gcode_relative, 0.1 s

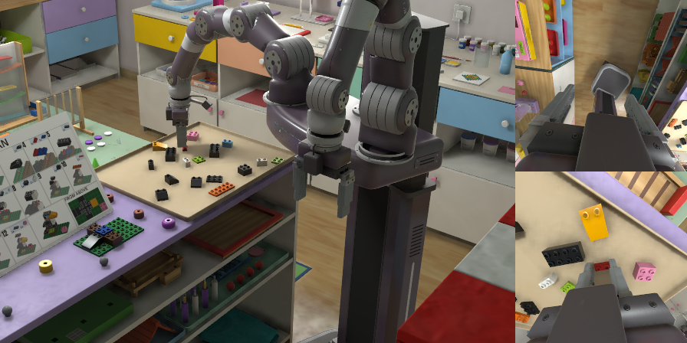R 136 -668 794, -1 1 -100, -50 -87 -1, 30. L 301 280 1075, 0 0 -100, 30 -95 0, 94. Base. Camera 1082 1265 1777, -48 -75 -45, -85 53 1

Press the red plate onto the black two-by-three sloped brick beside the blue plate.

T1 G91 G1 X0.2 Y0.2 Z-4.0
